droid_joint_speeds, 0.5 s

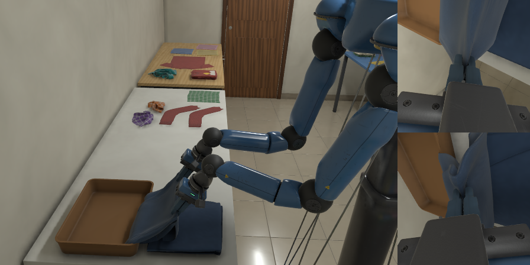R joints -9 6 94 -5 -68 101, 591 -154 180, 54 0 -84, -84 2 -54, 7. L joints -24 12 87 -14 -69 -65, 594 41 181, 54 0 -84, -84 1 -54, 7. Torso joints 842. Base. Camera 514 950 950, 1 -89 -45, -100 -2 2

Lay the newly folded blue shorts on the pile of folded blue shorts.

[-0.03, -0.21, 0.05, -0.05, 0.28, 0.06, 0.94, -0.08, -0.19, 0.05, -0.12, 0.21, 0.14, 0.92, 0.000, 0.000, 0.000, 0.000]
